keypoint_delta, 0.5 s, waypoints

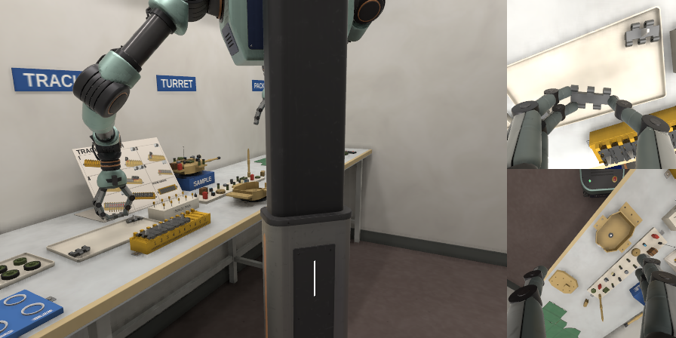R 81 103 1569, 0 100 0, -97 0 -23, 126, tips 0 -75 146, 12 74 147, -12 74 147. L -460 362 1125, 0 100 0, 83 0 56, 46, tips 0 32 145, 12 -35 147, -12 -27 145. Base. Camera 441, 0 20 98, 100 3 0

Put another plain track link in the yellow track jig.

R501500500499501501499501501 L552490512496499442511501558t500489498i500514498m500504499 B500500500
